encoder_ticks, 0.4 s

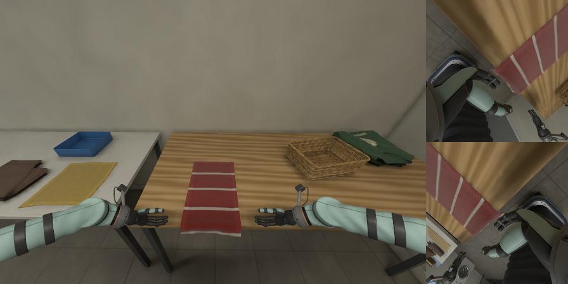R joints 44 78 -71 113 138 -30 106, 400 -167 132, 14 99 0, 8 -2 -100, 50, tips 13 8 104, 18 70 105, 3 70 105. L joints 33 76 -56 112 132 -38 113, 400 178 133, 14 -99 0, -8 -1 100, 50, tips 13 -8 104, 18 -71 106, 3 -70 105. Torso joints 292. Base. Head 0 30. Camera 123 0 639, 83 0 -56, 0 -100 0
2553,2935,1244,3339,3614,1703,3258,50,13,8,104,18,70,105,3,70,105,2423,2913,1413,3324,3554,1611,3331,50,13,-8,104,18,-71,106,3,-70,105,292,0,0,2048,2047,2389

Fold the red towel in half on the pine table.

2543,2965,1283,3380,3584,1710,3286,50,14,8,105,18,71,105,3,71,105,2416,2944,1443,3365,3542,1625,3343,50,13,-8,104,18,-71,105,3,-71,105,249,0,0,2048,2047,2390
